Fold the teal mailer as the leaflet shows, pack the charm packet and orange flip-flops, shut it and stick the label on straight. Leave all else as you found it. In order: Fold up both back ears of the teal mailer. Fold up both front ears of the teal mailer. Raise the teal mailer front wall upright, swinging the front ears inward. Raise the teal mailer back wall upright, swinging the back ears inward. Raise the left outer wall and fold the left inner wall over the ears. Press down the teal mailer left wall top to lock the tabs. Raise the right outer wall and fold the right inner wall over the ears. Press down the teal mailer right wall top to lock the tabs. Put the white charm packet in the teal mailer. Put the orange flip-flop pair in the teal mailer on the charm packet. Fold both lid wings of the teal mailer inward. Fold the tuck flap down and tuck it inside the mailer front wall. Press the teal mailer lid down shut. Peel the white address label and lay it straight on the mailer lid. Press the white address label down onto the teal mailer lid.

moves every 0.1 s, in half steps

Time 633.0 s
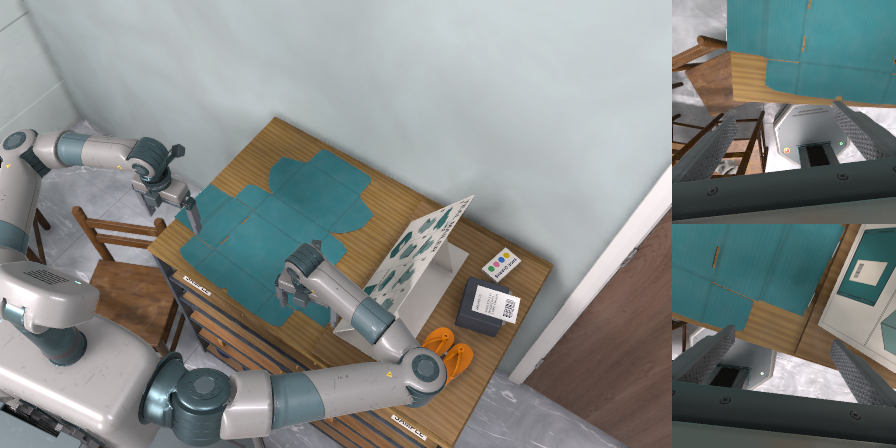C558 R479861409500600500592500461128e536803348 L391835463500600500592500461128e310787479

R498498499500500500482 L498498499500500500482
R496484511500502500500 L508500512500502500500e506486502
R492462527500504500500 L524504533500504500500e516474504
R490436550502508501500 L543506555501508498500e530474505
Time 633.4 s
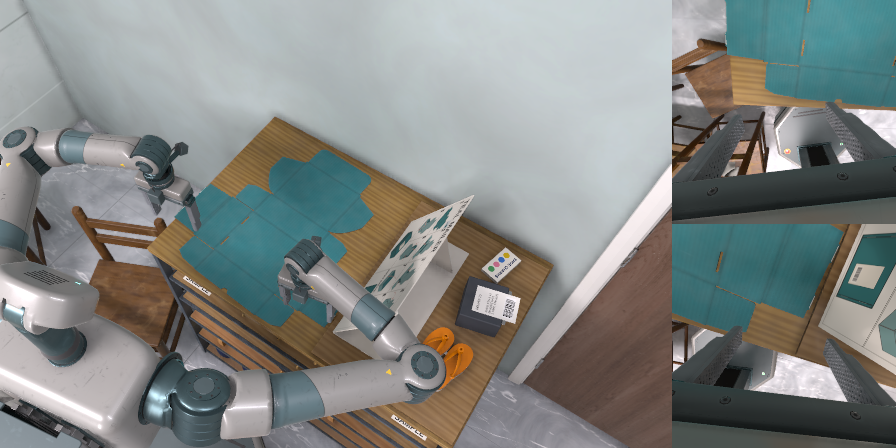C558 R478858412500600500591500460110e536803350 L393836465500600500591500459110e311785479

R486420565502510501500e487466574 L557510573499510497500
R489416579502512501500e486446580 L566510585499512497500
R492418589502512501500e484440582 L568512590499512497500
R499428598501512503500e480434580 L568512590501514498500
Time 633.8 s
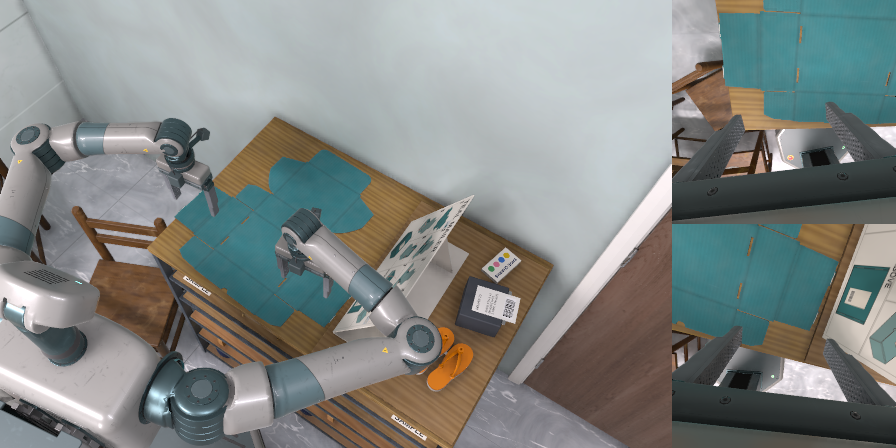C558 R477845425499600501589501454110e534796362 L404838479500600498589499454110e318784480

R507440605501514503500e478440575 L571510589501514496500
R517456612501514503500e475452570 L571510589501514496500
R526474615502514501500 L571510589501512496500
R533492615502514501500 L570512591501512496500
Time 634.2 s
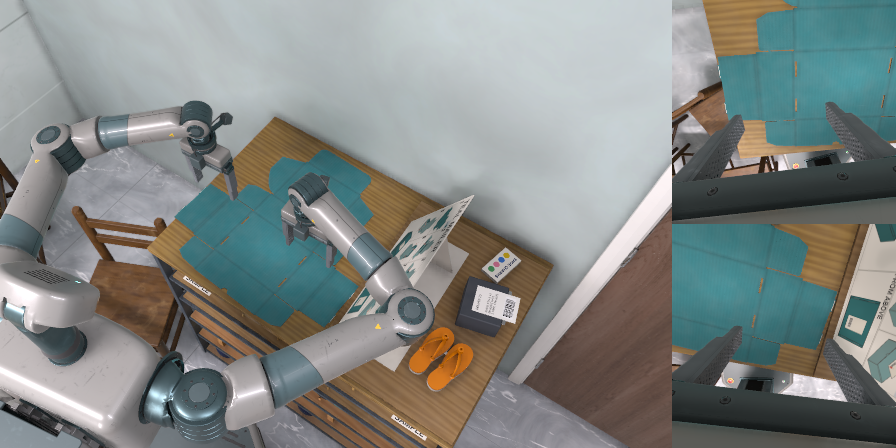C558 R480838444498600501585502447110e530787373 L416840494502600497585497447110e330784480

R538506613502514501500 L570512591501512496500
R540516608504512501500 L567512588501512498500
R540520601504510500500 L563510582503512499500
R538520590504510500500 L556508571503510499500
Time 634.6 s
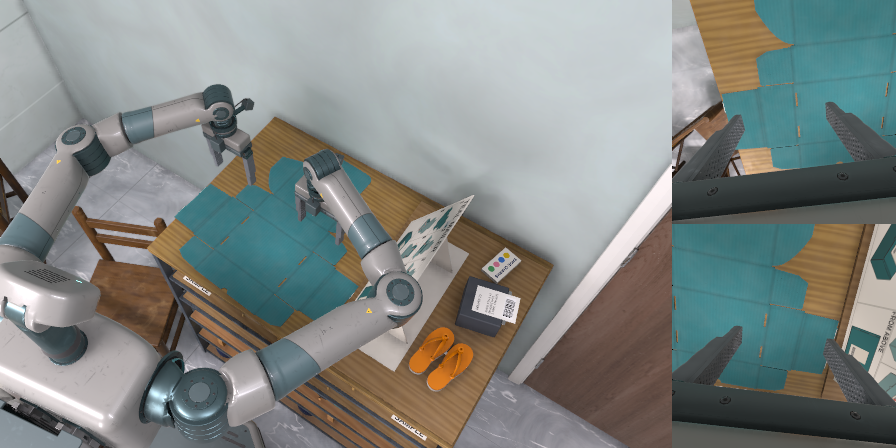C558 R486841461496600501581504441110e525787383 L427842509502600497581496441110e345783478

R533516577503508499500 L547506561503510497500
R523510556503506499500 L533504543
L517500524
R502502511 L505498508
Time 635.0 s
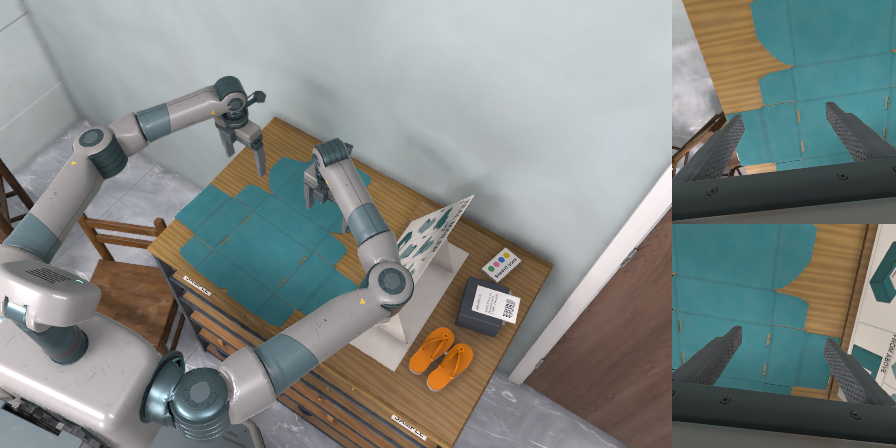C558 R490843471496600502579504439110e521787389 L433843516503600497579496438110e356781476

hold
hold
hold
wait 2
R497496497 L495498496
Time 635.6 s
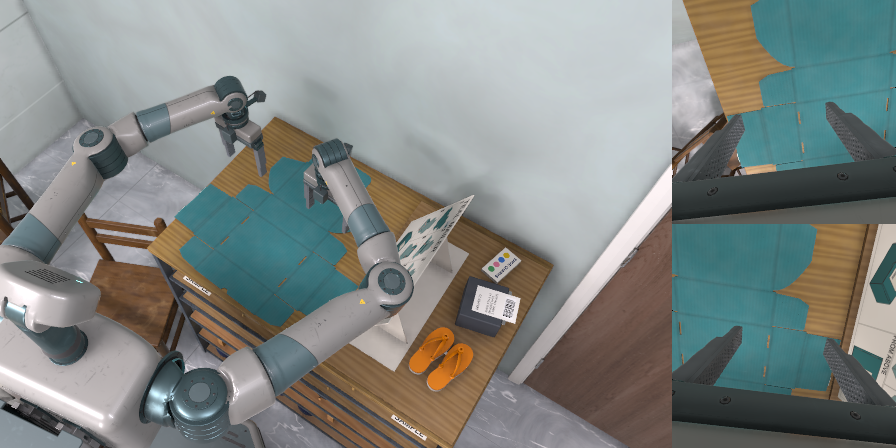C558 R490843471497600503579504439110e521788389 L433843516503600498579496438110e356781476

hold
hold
R496496499
hold
hold
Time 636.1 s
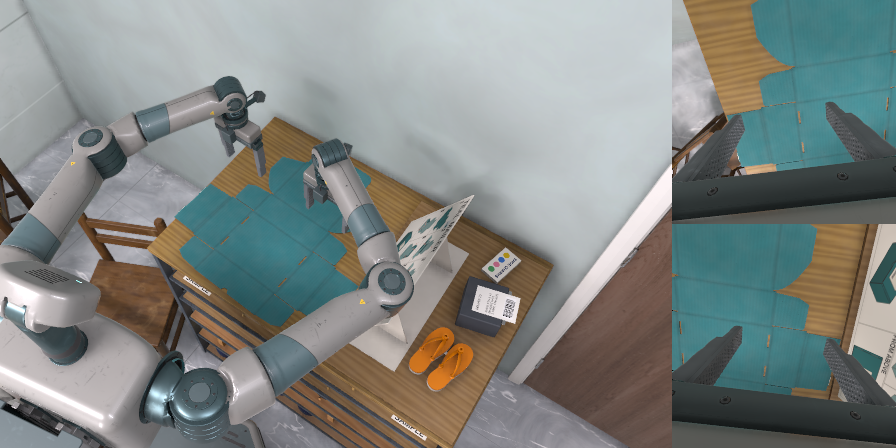C558 R490843471497600503579504439110e521788389 L432843516503600498579496438110e355781476

hold
Re498476506
Re503450503
Re504432501
Re501428503 Le508504497
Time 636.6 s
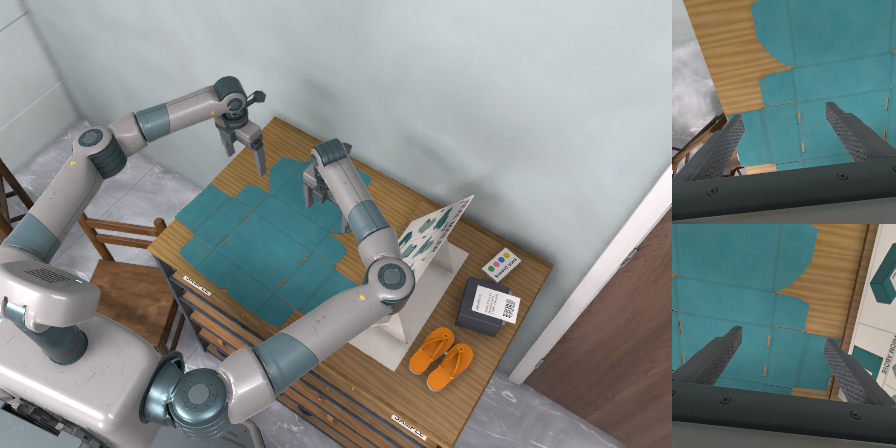C558 R490843471497600502579504439110e521781389 L432843516503600498579496438110e356782476

Re496424505
Re494428504
Re488426508
Re486430508
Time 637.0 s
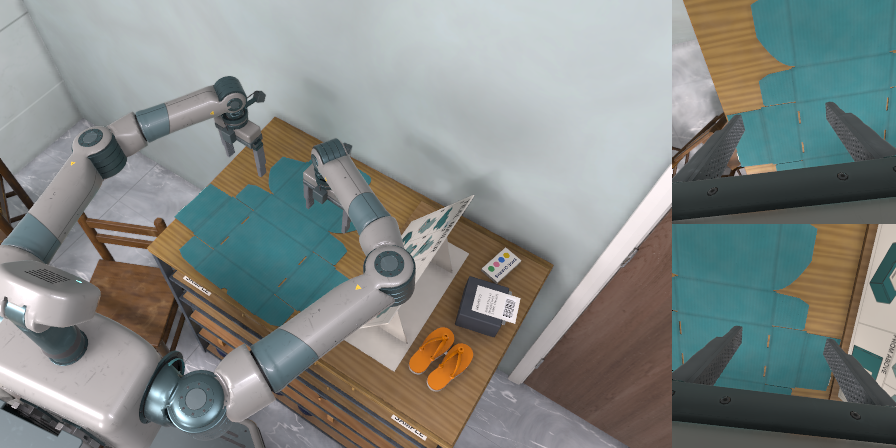C558 R490843471497600502579504439110e521769389 L432843516503600498579496438110e355781476

Re480428514 L497498497
Re478432513
Re473430515
Re470434516
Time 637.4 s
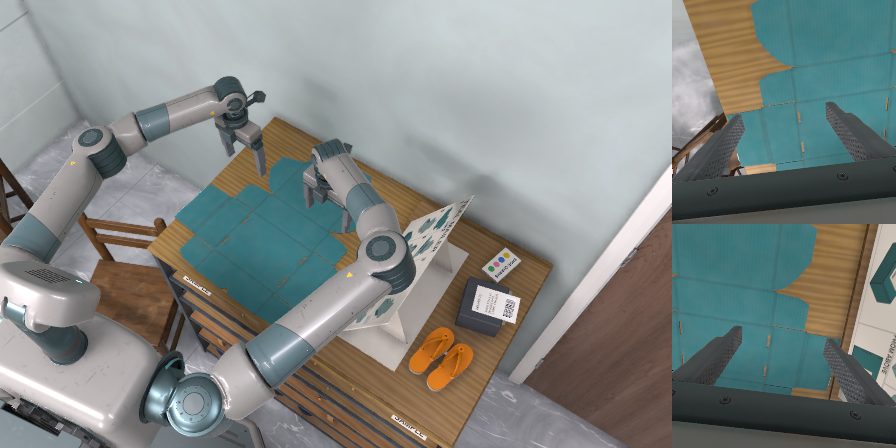C558 R490843471497600502579504439110e519756389 L432843516503600498579496438110e355781476

Re465432519
Re462436520
Re459440523
Re455442523
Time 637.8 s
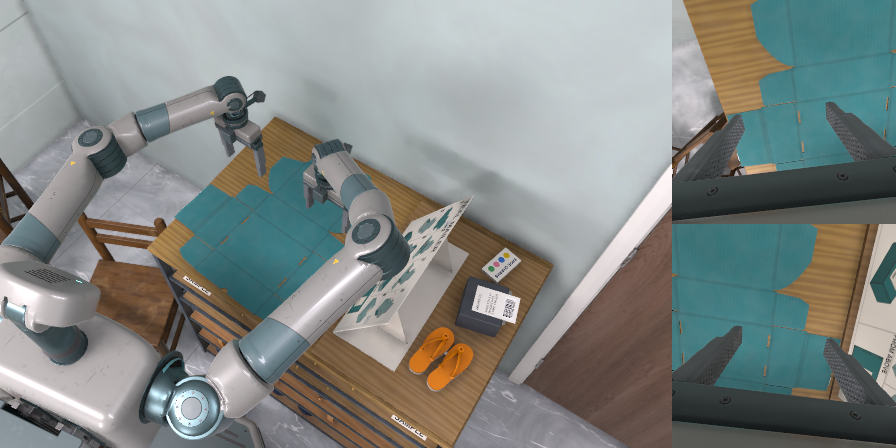C558 R490843471497600503579504439110e513745391 L432843516503600498579496438110e355781476

Re455448523
hold
hold
hold
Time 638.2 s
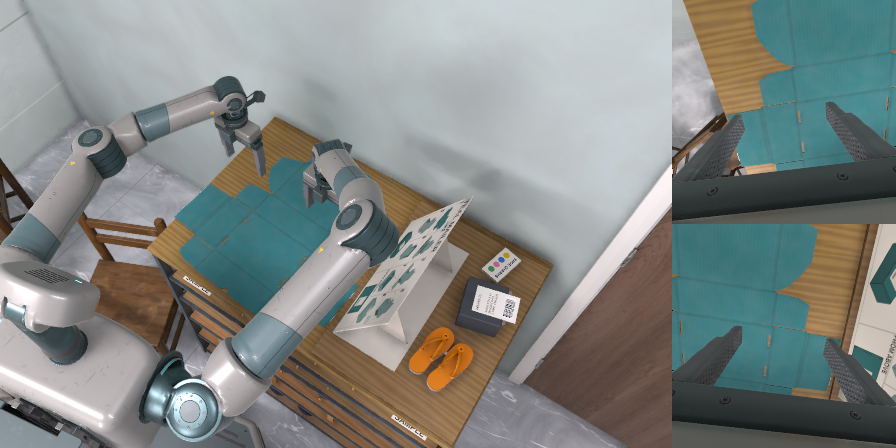C558 R490842471497600503579504439110e508737393 L432843516503600498579496438110e355781476

hold
hold
hold
hold
R497502497 L496502499
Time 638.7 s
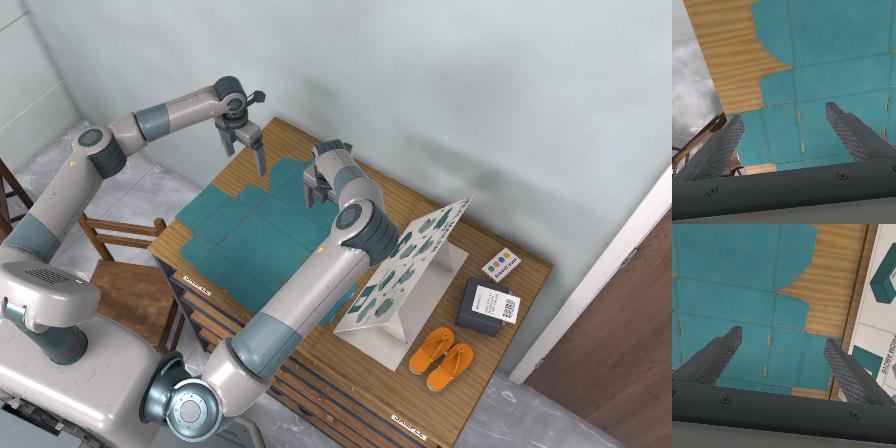C558 R490843471497600503579504438110e508737393 L432843516503600498579496438110e355781476

R497510497e495516509 L496510499e510516497
R497526497e495532509 L496526499e510532495
R498542499e495548509 L497542497e510548495
R498556499e496562509 L499558497e510558495
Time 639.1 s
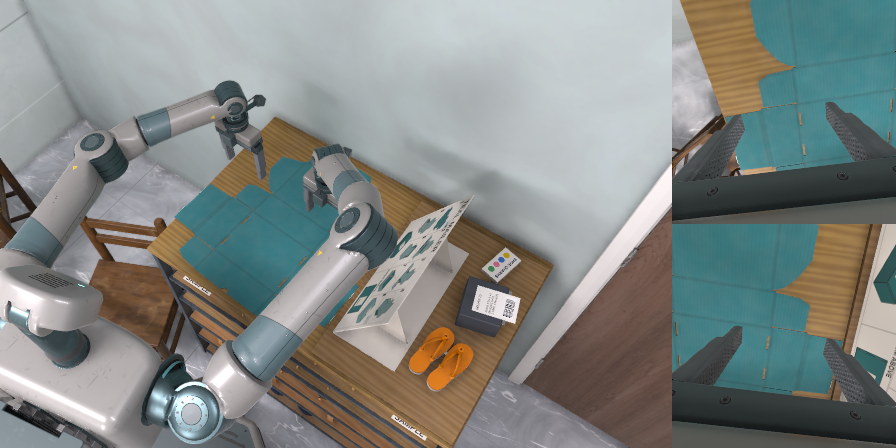C558 R490847470497600502579504438110e507740393 L432848516503600498579496438110e355785476

R498566499e498570510 L499566497e510564497
R498564499e498570510 L499564497e510564497
R498558499e499566508 L497558497e510560497
R498548499e497560507 L496548499e510554497
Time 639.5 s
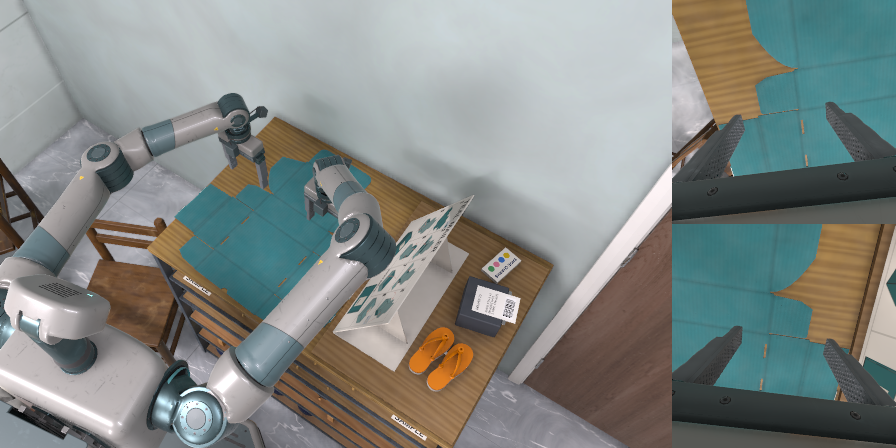C558 R490858471497600502579504438110e507750394 L432858516503600498579496438110e355795476

R497546497e498560506 L496548499e510552497
R497550497e498562506 L496550499e510554497
R497554497e498564506 L497554497e510558497
R498556499e497566507 L499556497e510560497
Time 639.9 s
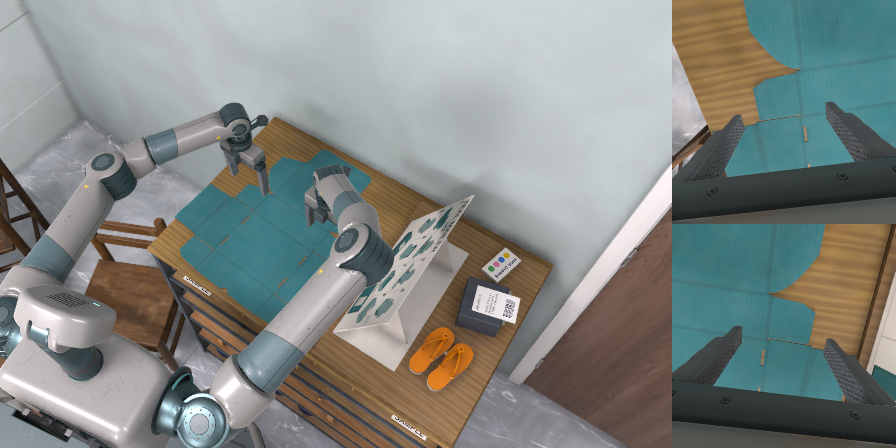C558 R490867470497600503579504438110e507759394 L432867516503600498579496438110e355804476

R498558499e497568507 L499558497e510562497
R498552499e498566506 L499552497e510560497
R499542497e499560504 L497542497e510552497
R499526497e499542504 L497526497e509536499
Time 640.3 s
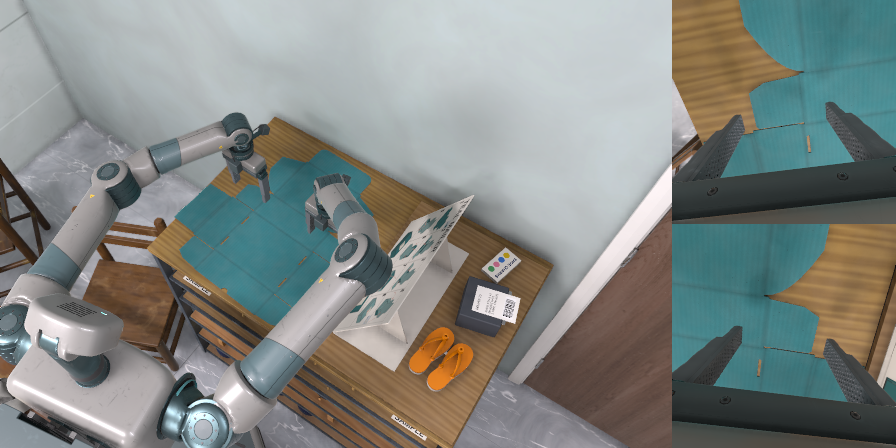C558 R490875471497600502579504438110e507769394 L432875516503600498579496438110e356813476

hold
hold
hold
R498526499e509536510 L500526500
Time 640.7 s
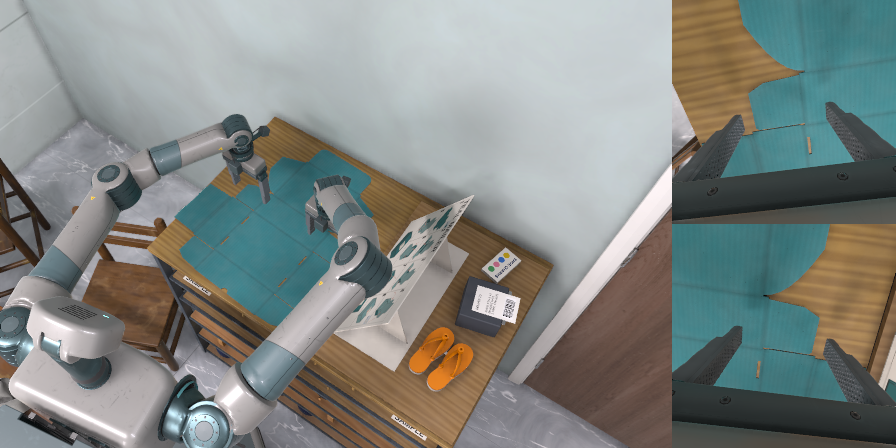C558 R490876470497600503579504438110e507770393 L432877516503600498579496438110e355815476

R497548501e518562513 L502550501
R497560501e523574513 L502560501
R499550504e517562511 L503550499
R494528504e509544510 L505528493
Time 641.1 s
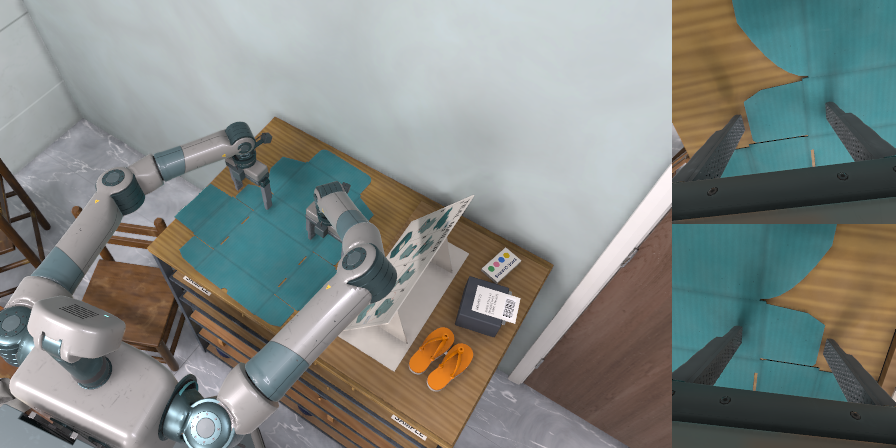C558 R490885471497600502579504438110e511779395 L433885516503600498579496438110e356820475

R488510504e501532513 L506512490
R485502505e503530510 L507504488
R484500507e503528508 L509500488
R489490506e505522504 L508492490
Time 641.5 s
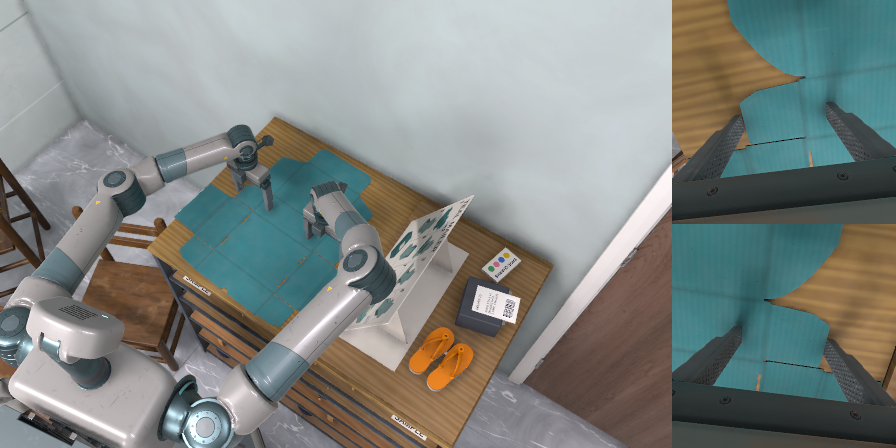C558 R488886472498600502579503439111e511783396 L434886515502600499579498438111e357820475

R492480503e506516500 L506480490
R492466503e508512497 L506466490
R489456506e505508498 L509456488
R484452509e497496501 L512454485
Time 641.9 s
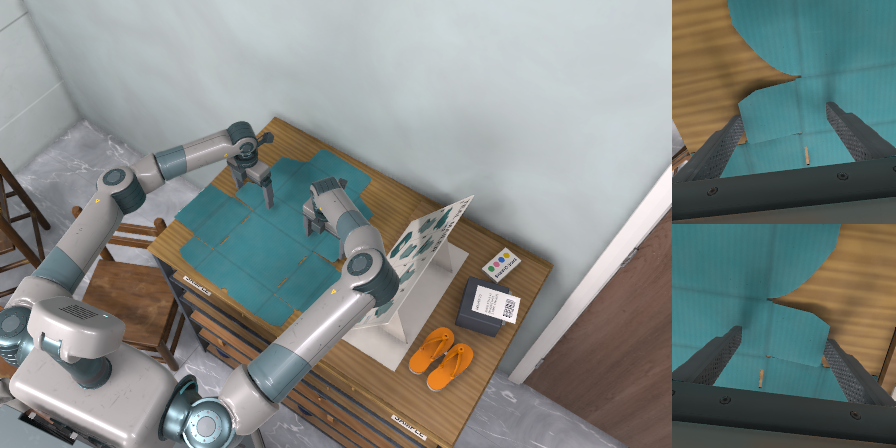C558 R488881472498600502579503438111e513784394 L434881515502600498579497439111e358818475

R484456509e494492504 L512458485
R499474497 L499474497
R515496484 L481496510
R520530482 L478530513
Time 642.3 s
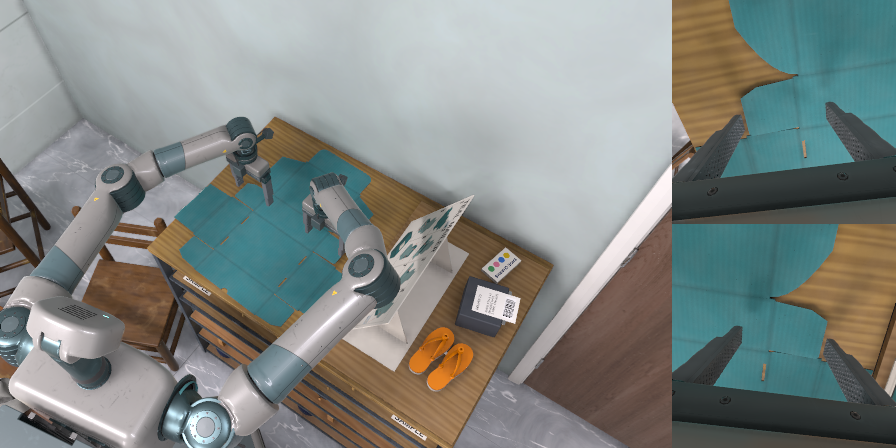C558 R489878472497600502579503438110e513782393 L434878515503600498579497438110e358816475

R511552487 L484552507
R496548500 L501548496
R486526509 L511526489
R480494512 L514494486
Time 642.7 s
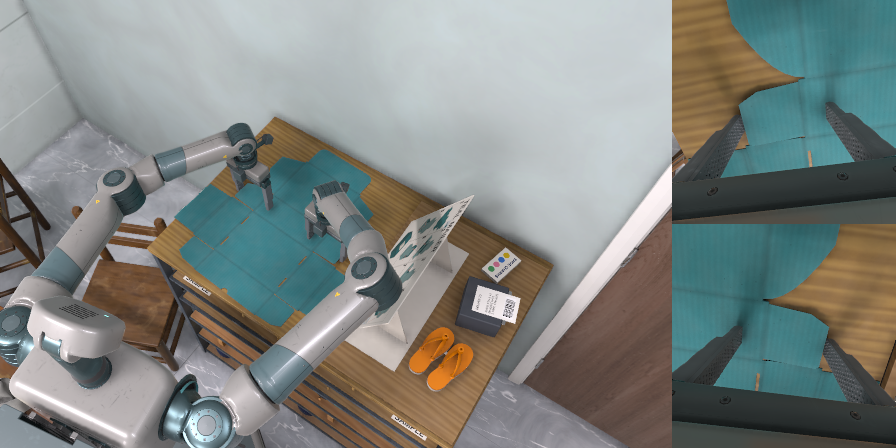C558 R489885472497600502579504439110e514787393 L434885515503600498579496439110e357820475

R481470510 L513470483
R478454513502500501500 L516454480499500497500
R472448517503500503500 L524450477
R469450518506500507500 L526452476495502492500
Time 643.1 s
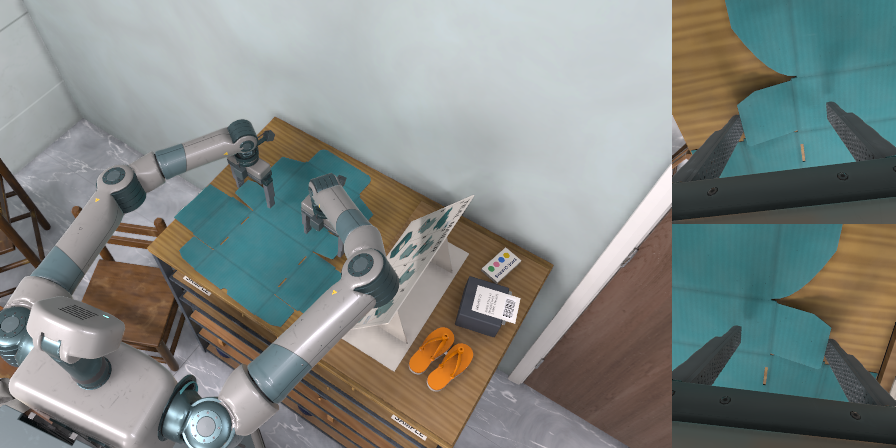C558 R487878473498600502579503438113e513784394 L436878514502600498579497439112e358817475

R469458520509500510483e496490500 L527460474491502490483
R469468520512500513500e502496494 L527470474489502485500
R469474520513500516467 L529476475487500484465
R471478521513500516500 L529478475487500482500
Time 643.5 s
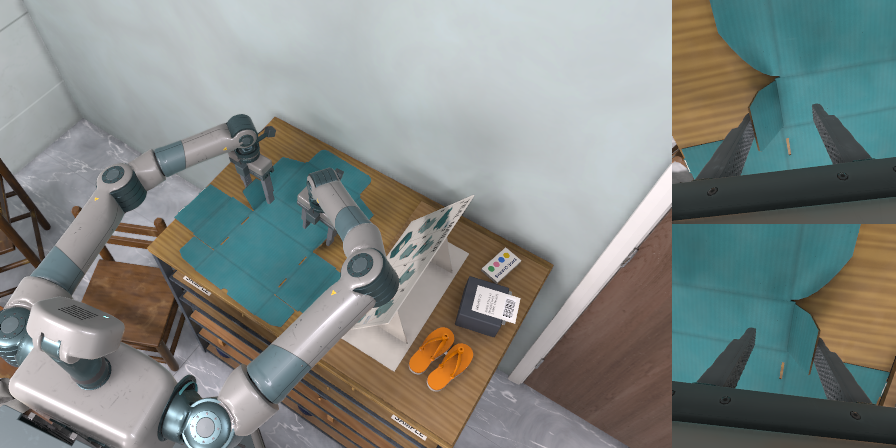C558 R482873477491599507578511439075e513782393 L440873510509599493578489439075e359815475

R465478523513500518475 L532480472487500482475
R462488526514500518500 L534486468486500482500
R459498529517500522491 L537500465483500478490
R458514531519500524500 L540514464480500475500
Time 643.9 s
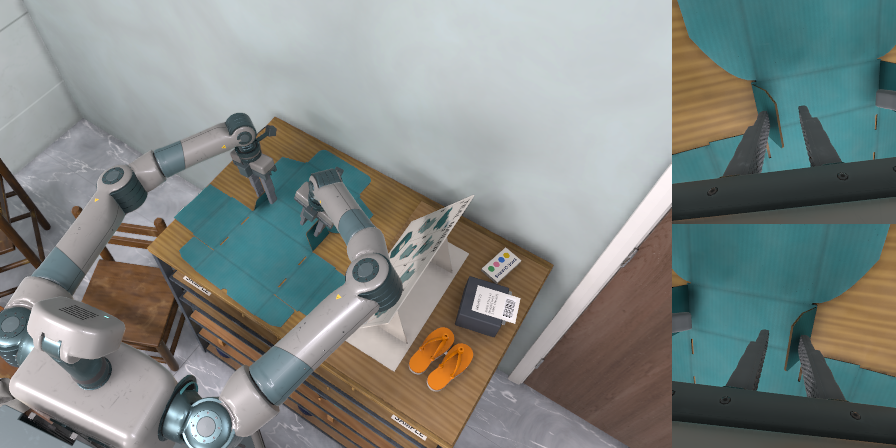C558 R477872481481597515576525440041e515784392 L446872506519597485576475440040e359816475

R458524531522500528500 L541526466478500472500
R461536528519500524500 L535536471481500476500
R468542522516500519500 L529544475484500479500
R475544516510500512500e503544508 L520544482
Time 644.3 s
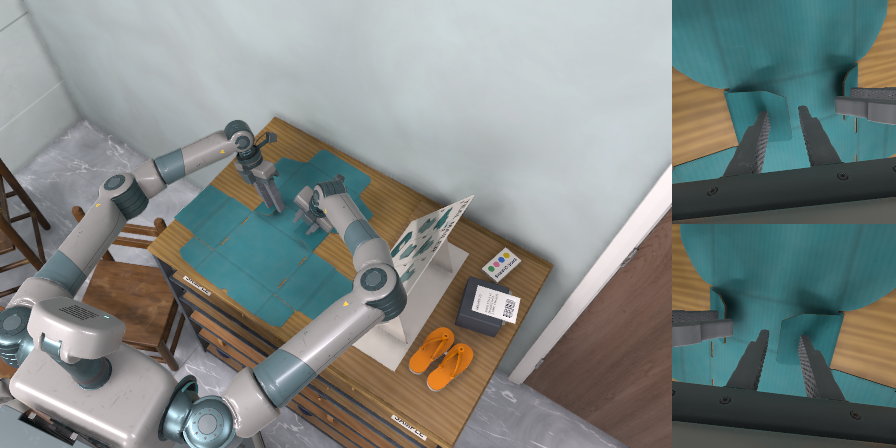C558 R472877486469592524573539443040e518793391 L452877501531592476572461443040e357824474

R484538509 L509536486
R494510500500500500500 L500508496500500500500
R503478493498500495500 L491476501503500503500
R517456483489500485500 L478458513511500515500
